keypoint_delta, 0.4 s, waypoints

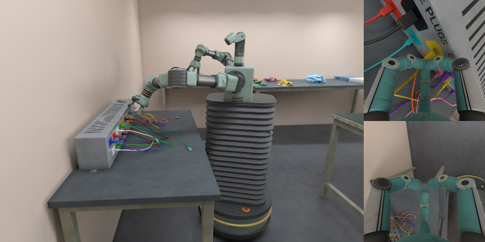R 79 219 1997, -31 93 21, 77 38 -52, 13, tips 0 -14 132, 12 7 132, -13 8 133. L -308 379 1349, -57 82 0, -82 -57 0, 0, tips 0 7 133, 6 -1 134, -6 -1 133. Base. Camera 487, 0 30 95, 100 2 0

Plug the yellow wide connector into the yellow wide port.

R499500500504502498497499503t500500500i500500500m500500500 L494499499480487501517512501t500482484i473513471m527513472 B500500500
